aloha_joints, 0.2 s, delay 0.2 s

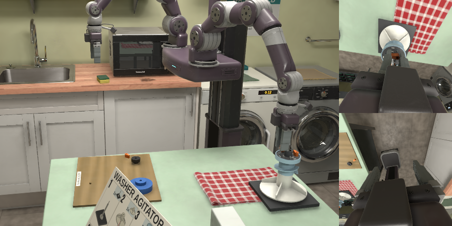R joints -3 20 20 95 0 44 3, 458 -166 357, 0 -1 -100, 0 -100 1, 94. L joints 103 49 21 74 0 35 -110, -45 647 201, 0 0 -100, -12 -99 0, 23. Torso joints 936. Base. Camera 734 1714 761, -31 -89 -34, -95 32 2
[1.799, 0.855, 0.369, 1.294, 0.008, 0.618, -1.922, 0.25, -0.053, 0.346, 0.354, 1.661, -0.005, 0.776, 0.057, 1.00, 0.936, 0.000, 0.000, 0.000]

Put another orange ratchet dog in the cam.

[1.797, 0.866, 0.370, 1.287, 0.007, 0.613, -1.919, 0.00, -0.054, 0.347, 0.354, 1.661, -0.006, 0.776, 0.058, 1.00, 0.936, 0.000, 0.000, 0.000]
